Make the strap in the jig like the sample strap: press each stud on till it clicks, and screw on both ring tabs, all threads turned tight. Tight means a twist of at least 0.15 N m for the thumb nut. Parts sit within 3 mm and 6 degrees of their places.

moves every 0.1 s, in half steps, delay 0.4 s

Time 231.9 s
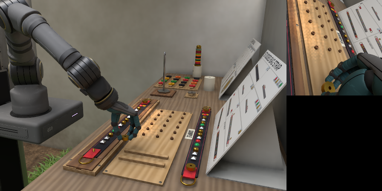C517 R483575417500600499590500543015t513525604i520552606m505552605e404494446

R452500473501390502500
R457500475501402502500
R466500482501426504500
R477500489499448504500
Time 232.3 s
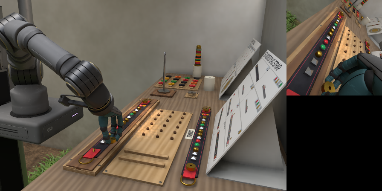C517 R474575412501600500542500591015t513525604i520552606m505552605e407506436

R487500494499472503500
hold
R500500500500496500500
R500500500
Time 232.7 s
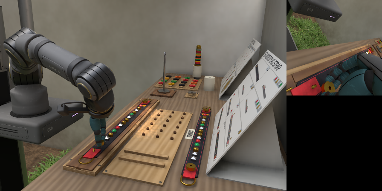C517 R467574408501600500489500599015t513525604i520552606m505552605e415516434

Rt501517495i498489496m501492497
R498500501
R491502499
R482506498
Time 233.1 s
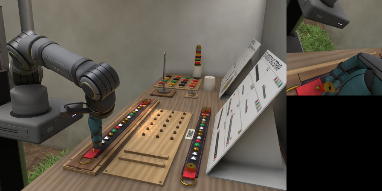C517 R466575408500600500481500598015t513525604i520552606m505552605e416517434

R484510497
R490512497
R497512499
R500512500
